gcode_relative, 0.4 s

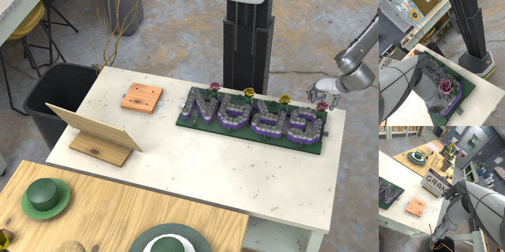R 384 -299 468, 0 0 -100, 100 0 0, 104, tips 9 -10 133, 25 112 135, 7 113 135, -11 113 131. L 440 471 130, 0 0 -100, 24 97 0, 57, tips 13 -14 134, 26 -87 136, 7 -88 135, -11 -45 65. Base. Camera 1744 552 1460, -58 -29 -76, -39 92 -5

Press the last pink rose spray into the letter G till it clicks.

T2 G91 G1 X-12.9 Y-1.5 Z78.6 A0.0 B0.0 C0.0 S69.5
T2 M100 (thumb) 0.0 1.7 -0.3
T2 M100 (index) 0.1 -2.2 -0.3
T2 M100 (middle) 0.0 -1.7 0.1
T2 M100 (ring) 0.0 0.4 3.2
